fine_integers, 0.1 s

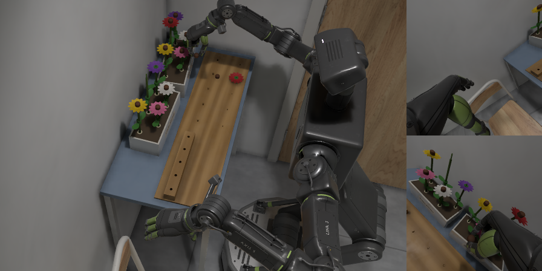R 523 -353 966, -4 10 -99, 97 26 -1, 6, tips 15 31 125, 16 60 126, 6 44 68, -10 41 60, -21 41 54. L 381 447 1071, 0 0 -100, -100 0 0, 96, tips 15 12 123, 21 -106 124, 4 -106 125, -13 -107 122, -28 -104 102. Base. Camera 221 992 2254, 11 -60 -80, -97 -25 5
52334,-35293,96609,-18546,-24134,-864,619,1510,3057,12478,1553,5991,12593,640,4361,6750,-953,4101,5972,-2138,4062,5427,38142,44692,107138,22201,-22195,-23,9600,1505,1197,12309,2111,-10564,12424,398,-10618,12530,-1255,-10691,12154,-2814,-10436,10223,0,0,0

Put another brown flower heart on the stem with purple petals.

55549,-32290,99883,-18549,-24144,-906,0,1587,3731,12331,1640,5410,12426,626,4424,6731,-963,4064,5958,-2082,4036,5374,38146,44701,107132,22187,-22182,-4,9600,1501,1196,12309,2112,-10563,12425,398,-10617,12531,-1257,-10692,12153,-2817,-10435,10224,-8,-1,2
